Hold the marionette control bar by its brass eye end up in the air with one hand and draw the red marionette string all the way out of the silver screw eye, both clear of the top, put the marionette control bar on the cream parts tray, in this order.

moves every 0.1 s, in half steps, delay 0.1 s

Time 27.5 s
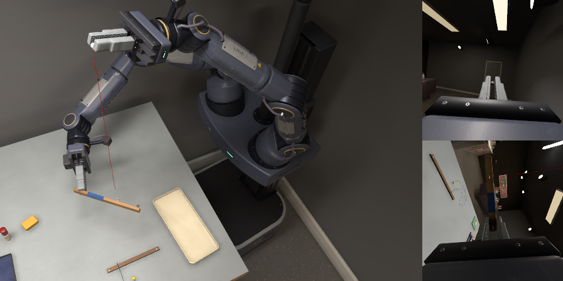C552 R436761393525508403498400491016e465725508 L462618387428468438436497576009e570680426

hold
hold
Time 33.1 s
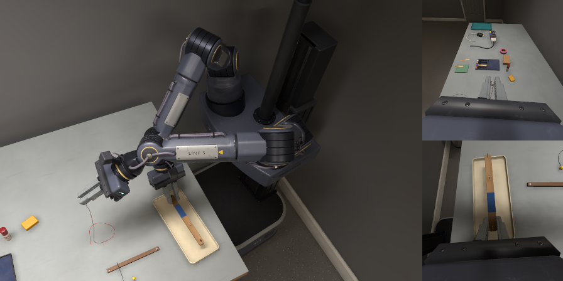C552 R502800411528587459417500444016e516694483 L441740376425555464460504591009e564699401

hold
hold
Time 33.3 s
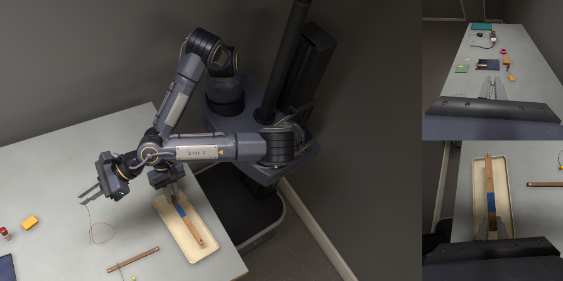C552 R502800411528587459417500444016e516694483 L441740376425555464460504591009e564699401

hold
hold
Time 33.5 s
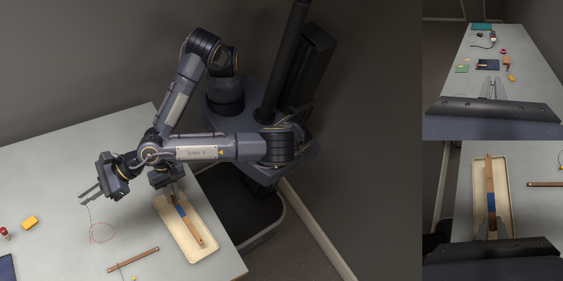C552 R502800411528587459417500444016e516694483 L441740376425555464460504591009e564699401

hold
hold
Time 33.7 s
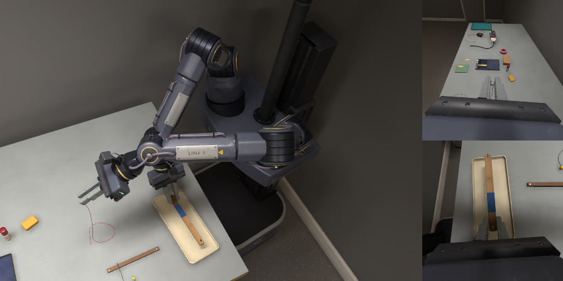C552 R502800411528587459417500444016e516694483 L441740376425555464460504591009e564699401

hold
hold
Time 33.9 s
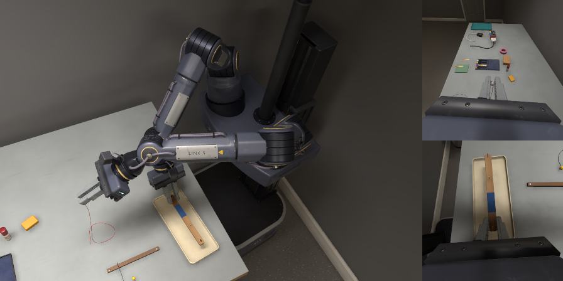C552 R502800411528587459417500444016e516694483 L441740376425555464460504591009e564699401

hold
hold
R501500502
